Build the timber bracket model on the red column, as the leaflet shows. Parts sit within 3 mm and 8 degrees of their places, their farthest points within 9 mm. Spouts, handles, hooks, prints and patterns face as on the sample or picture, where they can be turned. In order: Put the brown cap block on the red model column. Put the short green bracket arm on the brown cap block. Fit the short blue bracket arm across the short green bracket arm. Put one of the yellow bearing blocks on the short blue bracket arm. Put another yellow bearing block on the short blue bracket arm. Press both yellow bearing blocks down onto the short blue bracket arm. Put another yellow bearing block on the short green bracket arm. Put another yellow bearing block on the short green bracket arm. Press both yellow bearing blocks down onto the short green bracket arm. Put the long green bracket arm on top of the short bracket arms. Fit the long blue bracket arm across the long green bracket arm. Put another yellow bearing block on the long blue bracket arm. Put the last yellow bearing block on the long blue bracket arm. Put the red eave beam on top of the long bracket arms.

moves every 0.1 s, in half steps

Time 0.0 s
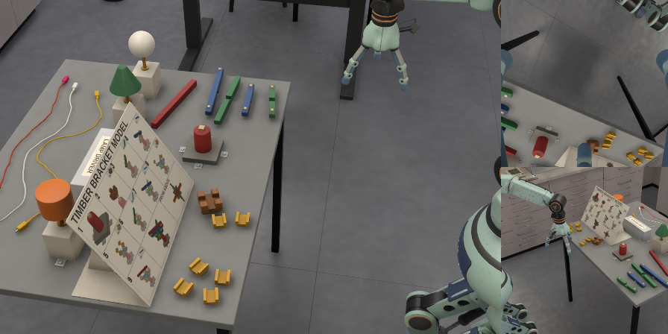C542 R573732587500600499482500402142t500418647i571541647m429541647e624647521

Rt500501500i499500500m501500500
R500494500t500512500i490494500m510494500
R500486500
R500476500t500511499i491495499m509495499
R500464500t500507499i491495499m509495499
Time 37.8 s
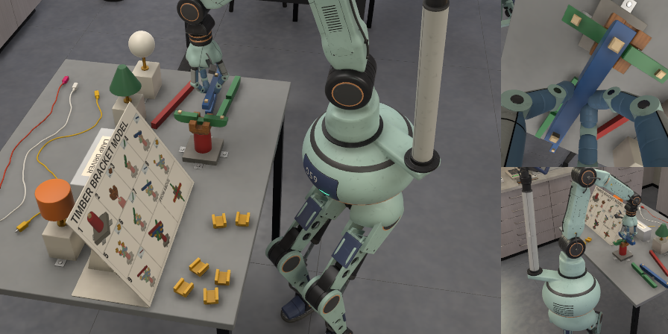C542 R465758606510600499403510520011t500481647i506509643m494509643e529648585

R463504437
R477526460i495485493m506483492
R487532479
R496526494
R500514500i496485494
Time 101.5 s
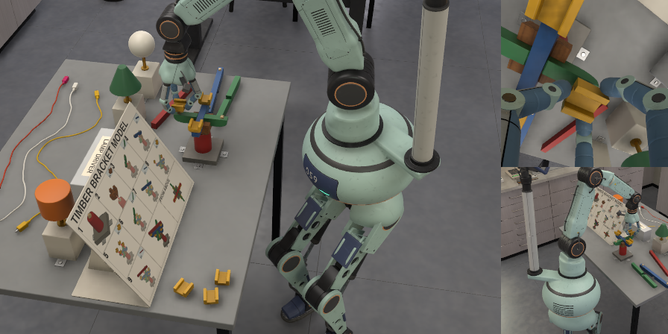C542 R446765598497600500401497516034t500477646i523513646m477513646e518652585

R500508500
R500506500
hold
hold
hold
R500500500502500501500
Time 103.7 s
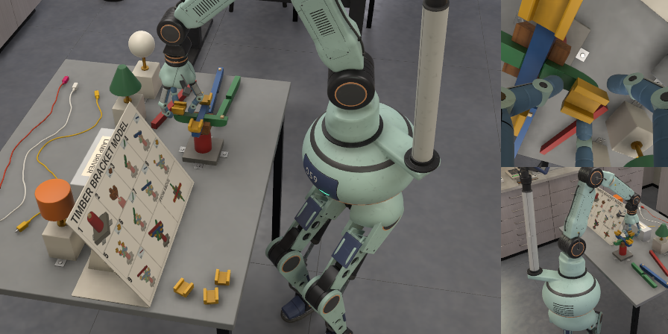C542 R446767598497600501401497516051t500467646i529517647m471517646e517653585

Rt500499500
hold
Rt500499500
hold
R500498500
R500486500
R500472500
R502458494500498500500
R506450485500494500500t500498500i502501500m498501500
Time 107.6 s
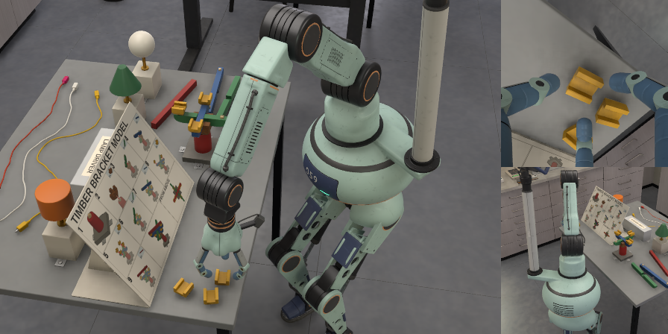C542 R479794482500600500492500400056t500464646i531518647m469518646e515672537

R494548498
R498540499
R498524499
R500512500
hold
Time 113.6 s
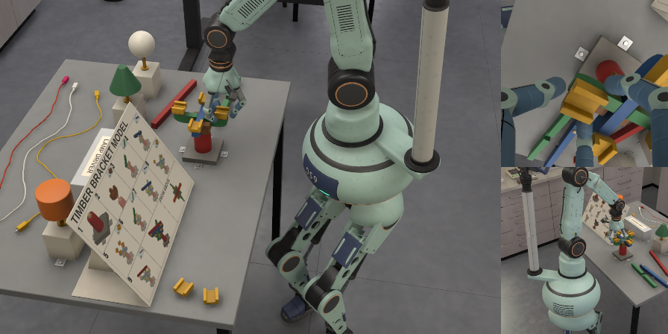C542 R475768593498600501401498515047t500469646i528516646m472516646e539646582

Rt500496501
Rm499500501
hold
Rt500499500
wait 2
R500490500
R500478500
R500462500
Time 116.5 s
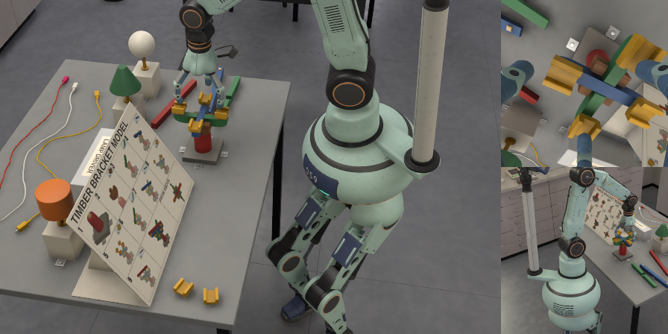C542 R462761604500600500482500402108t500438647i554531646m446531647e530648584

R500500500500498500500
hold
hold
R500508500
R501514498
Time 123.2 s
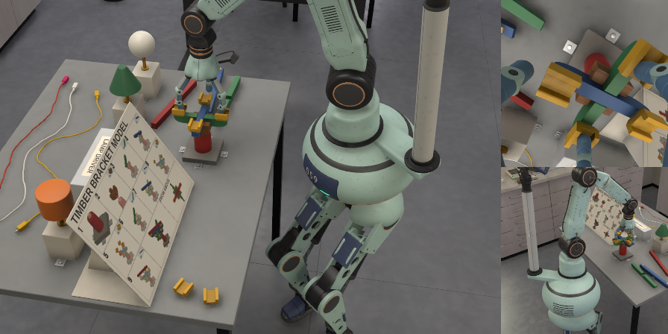C542 R462766604500600498483498401109t500438647i552531647m443532647e527649585

R501502503
R501488503i502496500m498500500
R498464504504504502500i502497500m502499500
R498446506502510501500t500505500i497498500m505499500
R491450511500524500500t500511500i489497499m512495500
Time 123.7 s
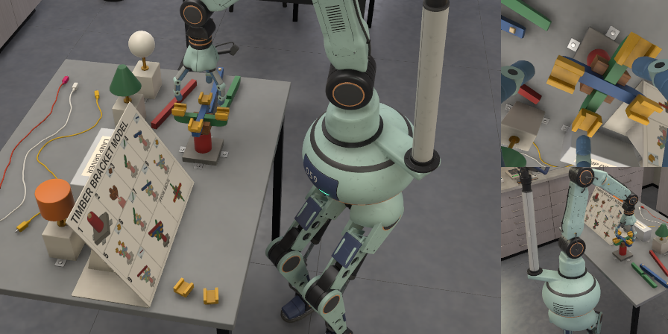C542 R462757605500600499478499403106t500441647i553526647m444532646e532647584

R483466521500540500500m512495500
R476484527497554501500t500507500i489497500m511494500
R474498532497564501500t500503500i489495500m511494500
R473506534497568501500t500503500i489495500m511494500
R471512534496568500500t500505500i489494500m511494500
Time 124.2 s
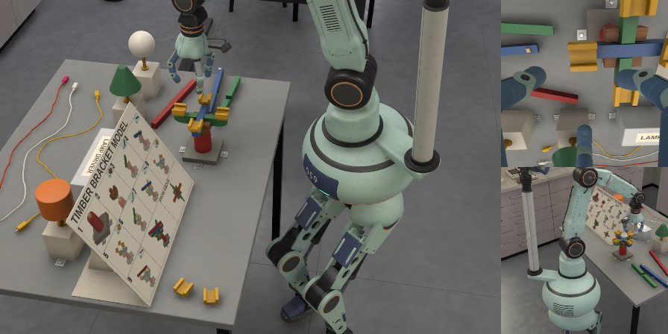C542 R455755613498600498429497429075t500451647i536521646m461523646e528648587

R471514534496568500500t500511500i490494500m510494500
R473514534496568500500t500512500i496498500m510494500
R473514534496568500500t500512500i496498500m504498500
R473514534496568500500t500507500i497499500m504498500
R473514534496570498500t500505500m503498500
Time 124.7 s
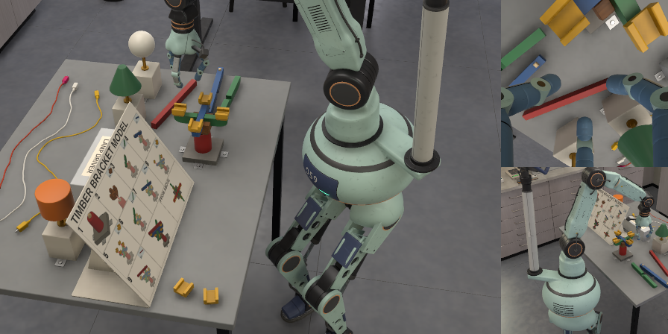C542 R447759622497600495401496486051t500466647i528516646m471517646e519652592

R472514532494570498500t500502499i497498499m503498499
R471514534494570500500t500510497i488493496m513493496
R473514534494568500500t500504499i496497499m504498499
R476514533494568498500t500509497i489494496m511494496
R476514533494570498500t500496502i506504502m494503502
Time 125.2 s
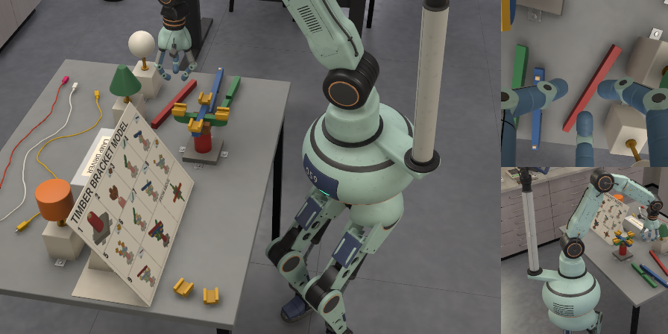C542 R440763631495600492413500550030t500474644i519511644m481511644e510657599

R482514529494568498500t500496502
R490514529493568497500
R501514524493570497500
R509514521493568495500
R519512517493568495500
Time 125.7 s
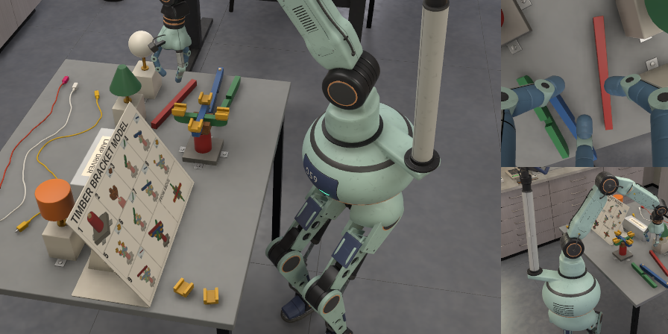C542 R439766637493599490462507592045t500469647i526516646m473515646e507660604

R527514513493568495500
R534514512493568495500
R539514510492568494500
R542514509492568494500
R544514509492570494500
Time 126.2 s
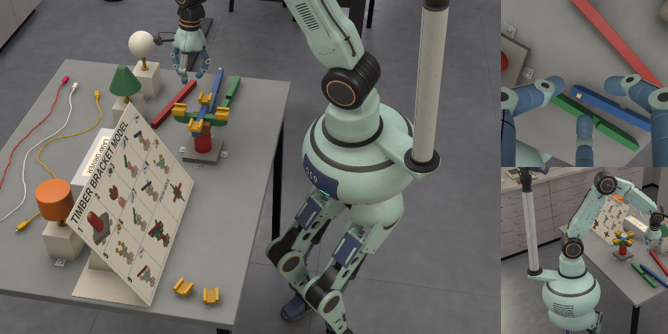C542 R449770640491599488525514596046t500469647i526516646m473515646e511658605

R544512509490568494500
R544514509490568494500
R542514509490566492500
R542514509490568492500
R544514509490568492500
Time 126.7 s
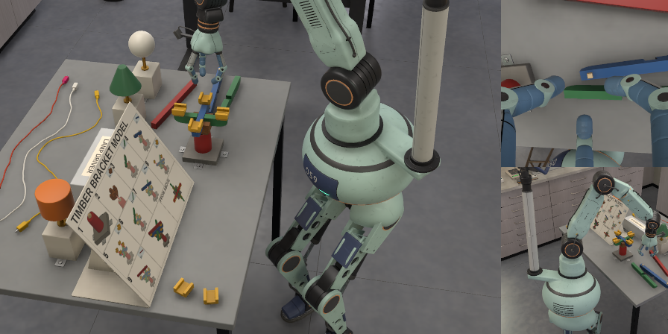C542 R461774643489598485578518560046t500469647i526516646m473515646e515655606

R544514509489568491500
R544514509489568491500
R544516509489568489500
R542522509489564489500
R537530509489560491500
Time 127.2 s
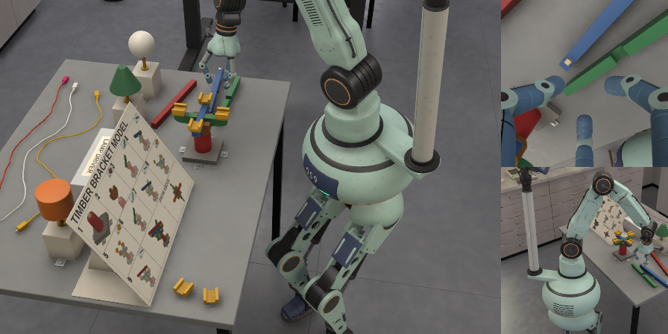C542 R472779645487598482599513500046t500469647i526516646m473515646e518654608

R532540507492550492500
R524546505494538493500
R514542502497522497500
R506530500
R502516501500502500500
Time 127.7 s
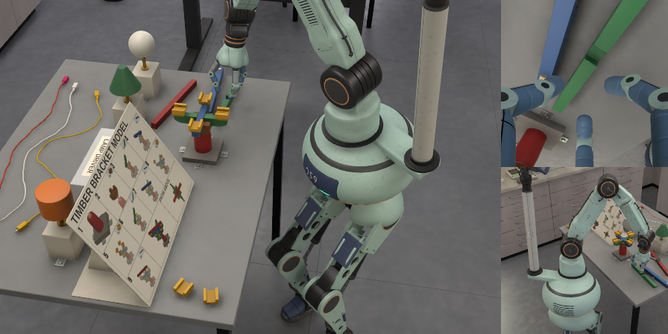C542 R477789646487597482597509476046t500469647i526516646m473515646e515657614

hold
hold
hold
R500512496
R499526491
R499540491
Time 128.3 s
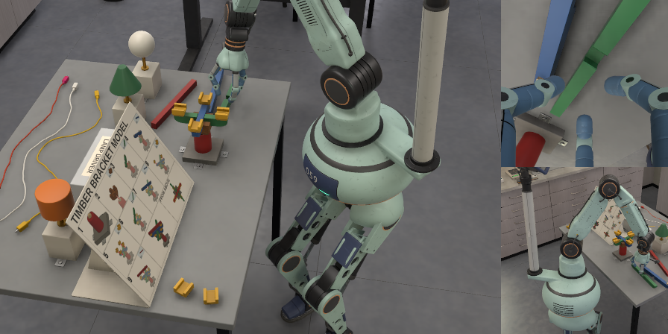C542 R477791645486597482597509475046t500469647i526516646m473515646e513659615

R499548493
R500540496
R501526498
hold
hold
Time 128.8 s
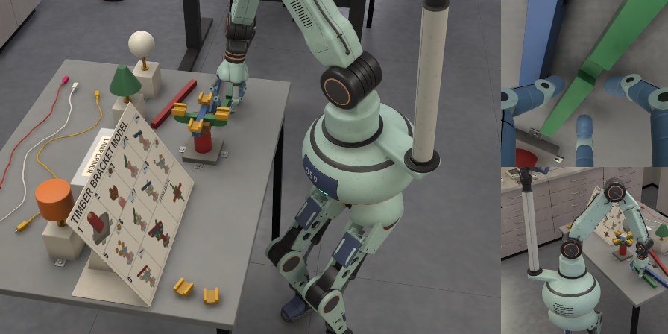C542 R477800644486597482597509475046t500469647i526516646m473515646e508663619

R500500500
hold
Rt500506500i496497500m504498500
Rt500512500i491494500m510495500
R497500501t500512500i491494500m510494500
Rt500511500i490494500m510494500
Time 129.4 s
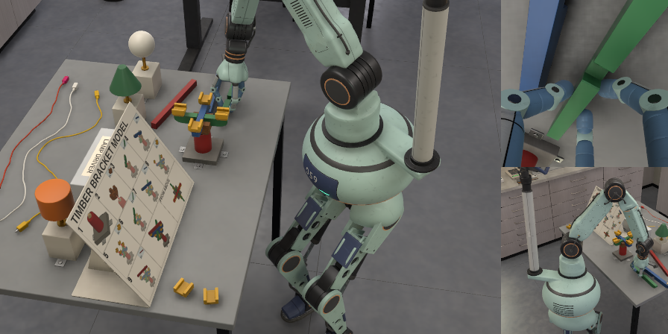C542 R476800644486597482597509475027t500480647i519511647m481512647e508663619

R497500501t500501500i496498500m504497500
R496500500t500499499i501500500m505497500
R495500502t500506497i495496497m505496497
Rt500515494i486491493m513492493
R497500501t500521491i478487487m519488488
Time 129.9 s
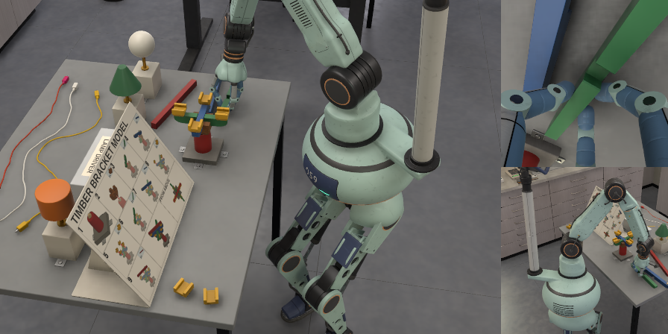C542 R476800645486597482597509475018t500481647i513510645m488510645e508663619

Rt500521490i479486487m519486487
Rm516486488
Ri488487490
Rm512487490
R498498499
R498486499
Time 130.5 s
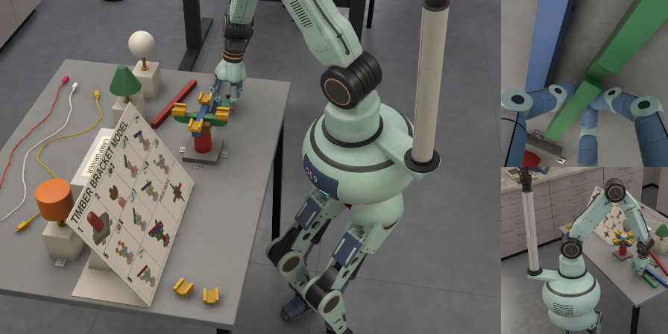C542 R475800644486597482597509475012t500482647i506510643m493510643e508663619

R500474500
R504464495501496498500
R507456488503490499500
R514446471504476500500
R524440452504460500500
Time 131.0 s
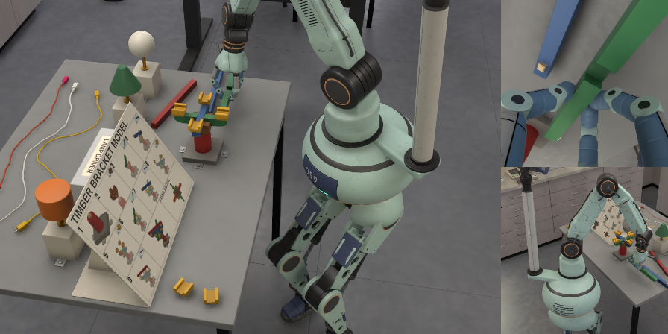C542 R478788640489598483599509488012t500482647i506510643m493510643e514657612

R531432435505446498500
R534430428507438499500
R529428425505434498500
R519428428503434497500
R504428428502432496500
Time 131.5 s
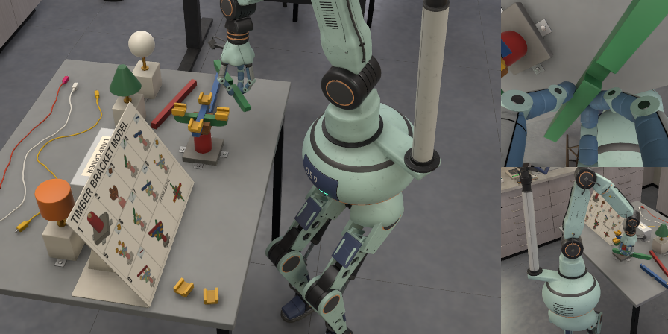C542 R485769621500599485589507545012t500482647i506510643m493510643e531647591

R491428427500432496500
R472428430497432497500
R460430434495432496500
R451438436495436496500
R446450441494440498500
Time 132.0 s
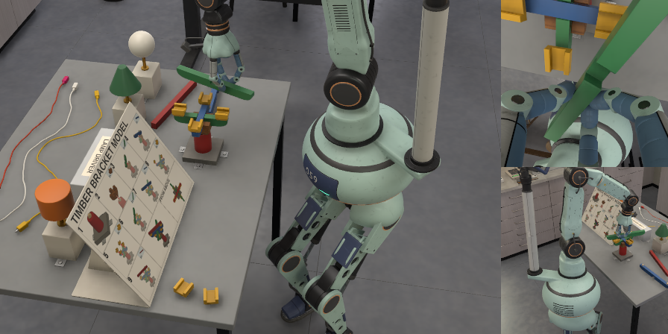C542 R476751603512598487546506588012t500482647i506510643m493510643e539645583

R451474450493448497500i489486491
R462502461493458497500
R476530475494474498500
R486546486496486500500
R494542493497494501500
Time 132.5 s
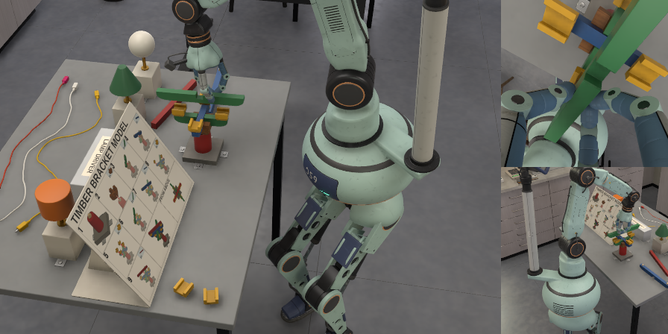C542 R469755595518597487519510598012t500482647i506510643m493510643e530648584

R498530499
R500514500
R500504500
hold
hold
R499502502501498503500
